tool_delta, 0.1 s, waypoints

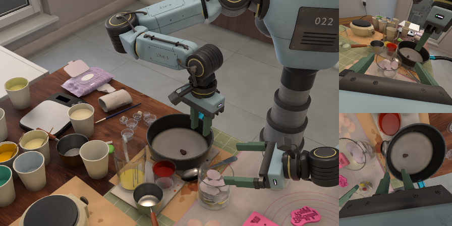R 86 712 782, 1 100 -3, -70 2 71, 32. L 164 709 649, -88 33 35, 37 0 93, 110. Camera 849, 0 65 76, 100 0 0

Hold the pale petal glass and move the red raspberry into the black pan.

R459438500501500504500 L489536456500502500500
